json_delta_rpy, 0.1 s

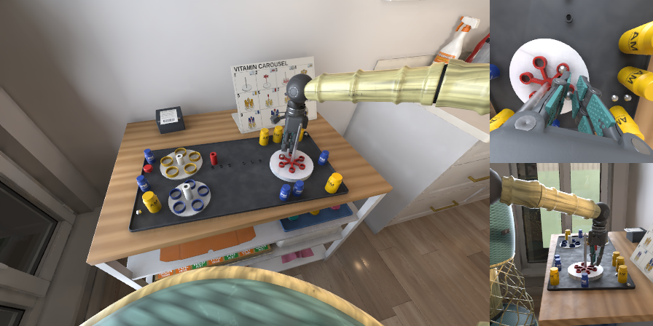R 744 26 867, -6 -1 -100, 99 13 -7, 14. Camera 128 23 1372, 67 20 -71, 29 -96 0

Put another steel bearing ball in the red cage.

{"arm": {"position": {"x": 0.0, "y": -0.2, "z": -3.2}, "grip": 0.00}}
